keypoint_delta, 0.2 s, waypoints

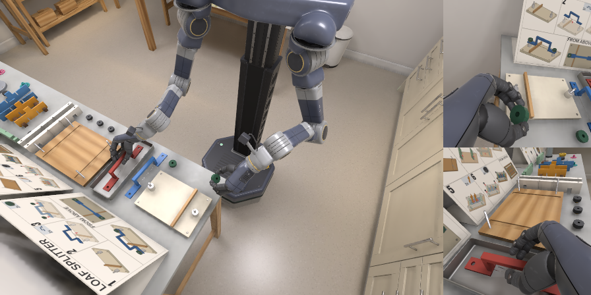R -396 785 454, -31 75 -58, -90 -2 44, 21, tips 15 28 124, 24 64 125, 7 65 125, -10 41 57, -22 41 52. L -14 705 336, -66 67 35, 32 -17 93, 22, tips 15 -29 124, 23 -65 125, 5 -66 125, -10 -43 56, -22 -42 51. Base. Camera 847, 0 84 55, 100 -1 0

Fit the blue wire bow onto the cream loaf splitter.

R499499500509499497493499505t500496500i500505500m500505500r500499507l501499506 L500500500495503486505498513t502474490i499511497m500513495r500501500l500500500 B500500500
